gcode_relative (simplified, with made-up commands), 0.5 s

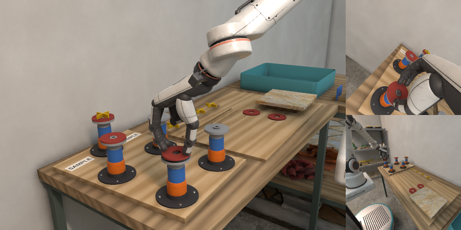R 545 362 990, 0 0 -100, 100 -10 0, 44, tips 22 33 177, 34 95 178, 9 102 178, -15 60 80, -31 60 72. Base. Camera 151 1050 1355, 47 -81 -34, -87 -49 -4

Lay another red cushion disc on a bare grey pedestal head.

G91 G1 X2.2 Y-2.5 Z0.8 A0.0 B0.0 C0.0 S29.4
